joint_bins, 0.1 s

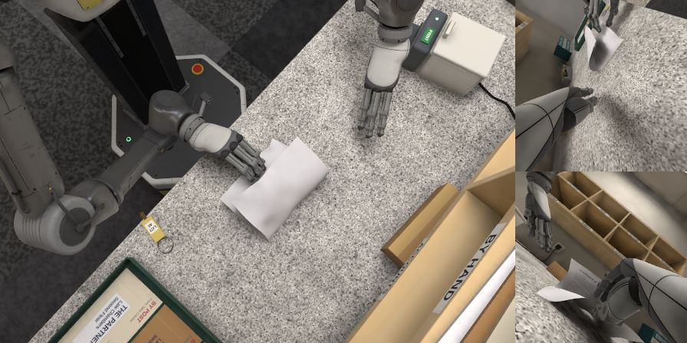R joints 36 34 -108 101 -64 -99 115, 471 -76 50, 84 1 -53, 53 13 84, 14, tips 16 36 134, 25 65 135, 7 66 135, -11 63 131. L joints 67 68 -113 111 4 -17 41, 576 254 53, 35 20 -92, -29 95 9, 38, tips 31 -105 101, 28 -152 108, 5 -165 110, -19 -157 105. Torso joints 851. Camera 623 -233 953, -15 17 -97, 75 66 -1

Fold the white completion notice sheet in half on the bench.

128 128 128 128 127 128 128 40 128 128 128 128 128 128 128 128 128 128 128 128 128 128 128 128 128 128 128 93 128 128 128 128 128 128 128 128 128 128 128 128 128
